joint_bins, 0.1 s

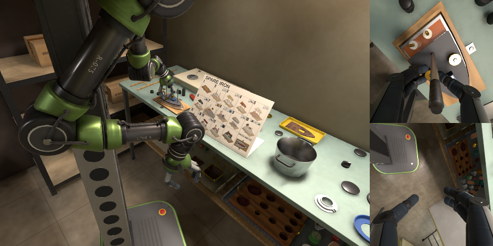R joints -3 -48 130 0 -104 1, 161 -217 152, 31 1 -95, 95 4 31, 49, tips 0 -34 146, 12 32 147, -12 32 147. L joints 68 1 79 40 -78 89, 288 551 55, -1 0 -100, 96 -27 -1, 15, tips 0 17 144, 12 -14 146, -12 -15 146. Torso joints 827. Base. Camera -28 -694 775, 28 76 -59, 95 -31 4

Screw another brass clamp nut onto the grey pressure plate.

128 128 128 128 128 128 100 128 128 128 128 128 128 128 128 128 125 121 135 120 155 166 33 128 128 128 128 128 128 128 128 128 128 128 128 128
